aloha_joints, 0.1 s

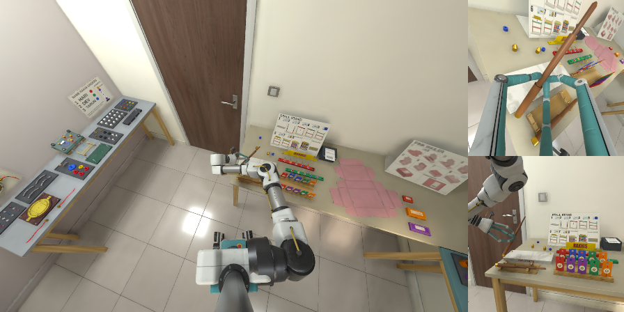R joints 75 3 -114 70 49 -108 -125, 661 -131 155, 30 -78 -55, -93 -36 0, 7, tips 0 -17 198, 2 5 198, -6 5 197. Torso joints 467. Base. Camera 49 -6 1198, 53 -1 -85, -3 -100 0
[1.301, 0.049, -1.998, 1.226, 0.862, -1.885, -2.182, 0.04, 0.000, -0.017, 0.198, 0.002, 0.005, 0.198, -0.006, 0.005, 0.197, 0.467, 0.000, 0.000, 0.000]

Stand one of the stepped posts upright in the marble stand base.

[1.295, -0.026, -2.132, 1.160, 0.759, -1.889, -2.220, 0.18, 0.000, 0.010, 0.188, -0.023, -0.020, 0.181, 0.021, -0.012, 0.182, 0.467, 0.000, 0.000, 0.000]
